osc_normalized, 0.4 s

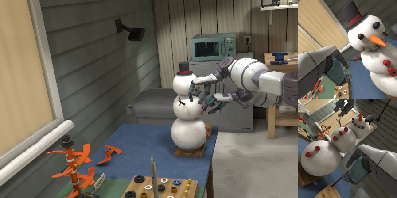R 749 -40 178, 72 5 -69, 60 45 66, 12, tips 21 35 153, 23 81 155, 9 54 93. L 768 258 354, 31 9 -95, -95 -7 -32, 12, tips 22 -35 153, 23 -81 155, 9 -54 93. Base. Camera 484 1828 914, 31 -90 -32, -95 -30 -10

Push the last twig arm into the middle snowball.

[0.117, -0.045, -0.057, -0.365, -0.181, 0.184, 0.79, 0.000, 0.000, 0.000, 0.000, 0.000, 0.000, 0.000, 0.000, 0.000, -0.367, 0.029, -0.435, -0.136, -0.343, -0.098, 0.80, 0.000, 0.000, 0.000, 0.000, 0.000, 0.000, 0.000, 0.000, 0.000, 0.000, 0.000, 0.000]
